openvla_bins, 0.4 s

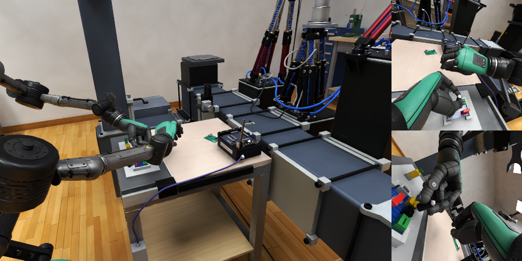R -79 38 902, 36 34 87, -30 -84 46, 3, tips 15 38 124, 21 56 125, 4 56 125, -12 56 122, -28 59 110. L -174 71 854, 27 88 -39, -92 11 -39, 1, tips 15 -35 124, 16 -57 125, 7 -45 63, -10 -42 56, -22 -42 51. Base. Camera 1221, -3 -91 -42

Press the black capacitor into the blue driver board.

128 128 128 128 128 128 7 128 128 128 128 128 128 128 128 128 128 128 128 128 128 128 127 131 129 128 128 128 0 129 127 128 128 128 128 128 128 128 128 128 128 128 128 128 128 128 128
